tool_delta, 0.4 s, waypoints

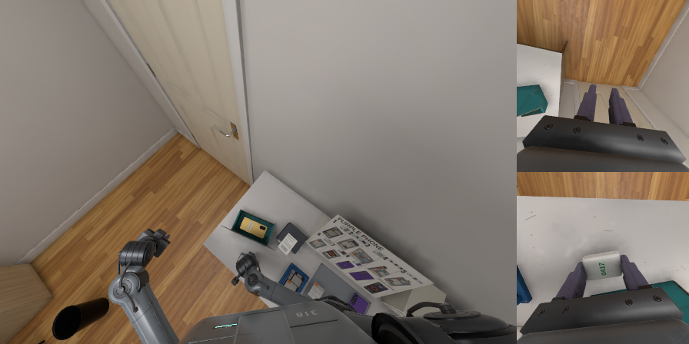R -49 1000 -103, 0 100 0, -90 0 45, 61. L -394 757 11, -19 95 25, -81 -29 51, 26. Base. Head -7 69. Camera 1863, 0 93 36, 100 0 0

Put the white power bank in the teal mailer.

R472448425500500468490 L499500500499499500500
